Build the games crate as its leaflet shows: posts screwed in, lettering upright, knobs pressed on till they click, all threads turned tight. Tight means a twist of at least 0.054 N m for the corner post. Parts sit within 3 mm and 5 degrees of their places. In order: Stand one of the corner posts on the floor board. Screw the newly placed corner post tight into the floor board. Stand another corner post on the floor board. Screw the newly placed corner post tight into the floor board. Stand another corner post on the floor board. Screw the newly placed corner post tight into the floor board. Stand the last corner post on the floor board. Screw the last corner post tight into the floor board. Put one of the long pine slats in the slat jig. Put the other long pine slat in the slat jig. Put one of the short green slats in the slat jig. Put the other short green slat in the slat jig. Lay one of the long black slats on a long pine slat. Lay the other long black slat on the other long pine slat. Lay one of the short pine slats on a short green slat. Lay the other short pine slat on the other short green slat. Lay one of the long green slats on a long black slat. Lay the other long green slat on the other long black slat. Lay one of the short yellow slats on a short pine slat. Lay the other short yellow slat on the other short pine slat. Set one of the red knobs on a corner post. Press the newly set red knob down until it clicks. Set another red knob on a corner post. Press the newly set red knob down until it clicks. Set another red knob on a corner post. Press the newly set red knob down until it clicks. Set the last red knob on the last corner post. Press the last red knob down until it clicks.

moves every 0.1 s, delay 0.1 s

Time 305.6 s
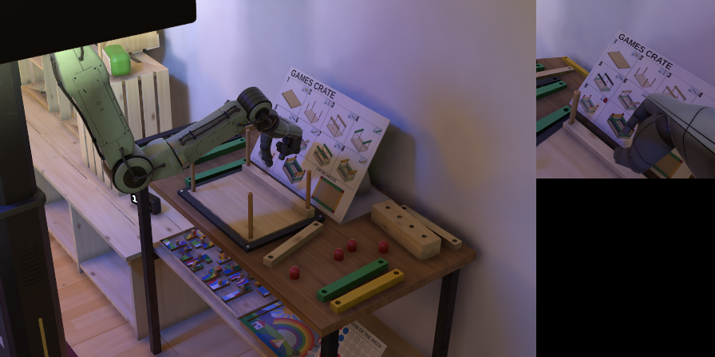C531 R504789753492599511569498572014t520533648i520580650m508552589r487549580e418760684

R481468533497481497500
R478476538497481497500
R476485541498481497500
R475494542498481497500
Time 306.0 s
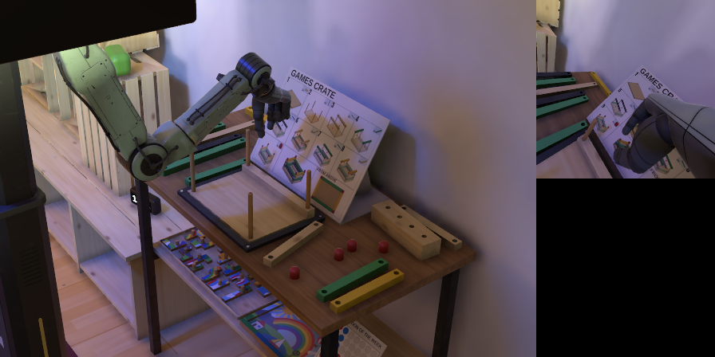C531 R496774766495600504546499589015t520532649i520580650m508552589r487549580e425756692

R475501542499481497500
R475506542500481497500
R476511541500481497500
R477515541500482496500
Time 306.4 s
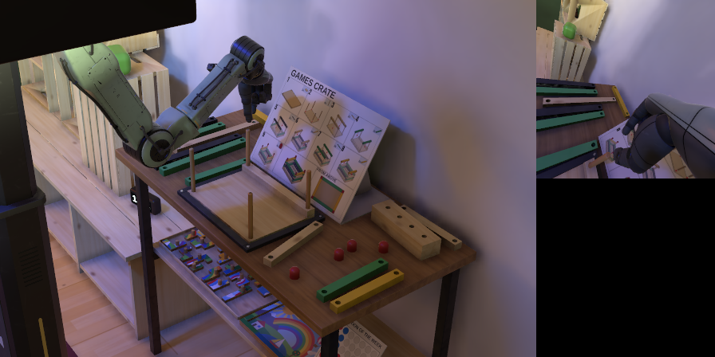C531 R485773785500600500518500598015t520532649i520580650m508552589r487549580e427753701

R477518540500482496500
R477521539501482496500
R477524538501481496500
R477526536502481496500
